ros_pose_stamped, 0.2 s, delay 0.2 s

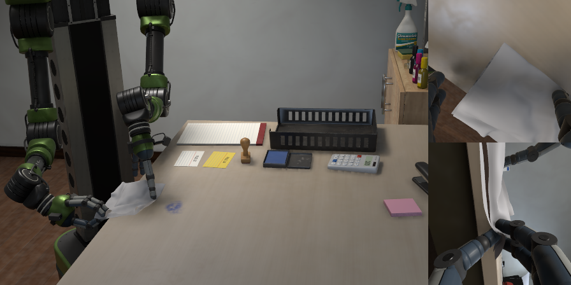R 645 -270 7, 70 71 0, -4 3 100, 0, tips 0 -7 146, 12 3 147, -12 3 147. L 586 -109 29, -7 1 -100, 98 -18 -7, 126, tips 0 75 146, 12 -74 146, -12 -74 147. Camera 1963 -700 714, -80 48 -36, 53 84 -6
right_pose: {position: {x: 0.6454, y: -0.2696, z: 0.0069}, orientation: {x: 0.252, y: 0.660, z: 0.648, w: 0.286}}
right_gripper: {position: 0.0000}
right_thumb: {thumb_x: 0.0000, thumb_y: -0.0072, thumb_z: 0.1459}
right_index: {index_x: 0.0115, index_y: 0.0035, index_z: 0.1474}
right_middle: {middle_x: -0.0115, middle_y: 0.0033, middle_z: 0.1470}
left_pose: {position: {x: 0.5860, y: -0.1087, z: 0.0290}, orientation: {x: -0.766, y: -0.641, z: 0.022, w: 0.025}}
left_gripper: {position: 0.1261}
left_thumb: {thumb_x: 0.0000, thumb_y: 0.0751, thumb_z: 0.1458}
left_index: {index_x: 0.0115, index_y: -0.0741, index_z: 0.1464}
left_middle: {middle_x: -0.0115, middle_y: -0.0743, middle_z: 0.1465}

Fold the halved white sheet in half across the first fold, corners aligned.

right_pose: {position: {x: 0.6450, y: -0.2694, z: 0.0070}, orientation: {x: 0.252, y: 0.660, z: 0.648, w: 0.285}}
right_thumb: {thumb_x: 0.0000, thumb_y: 0.0101, thumb_z: 0.1368}
right_index: {index_x: 0.0115, index_y: -0.0113, index_z: 0.1401}
right_middle: {middle_x: -0.0115, middle_y: -0.0099, middle_z: 0.1405}
left_pose: {position: {x: 0.5860, y: -0.1092, z: 0.0149}, orientation: {x: -0.766, y: -0.641, z: 0.022, w: 0.026}}
left_thumb: {thumb_x: 0.0000, thumb_y: 0.0746, thumb_z: 0.1457}
left_index: {index_x: 0.0115, index_y: -0.0734, index_z: 0.1461}
left_middle: {middle_x: -0.0115, middle_y: -0.0737, middle_z: 0.1465}
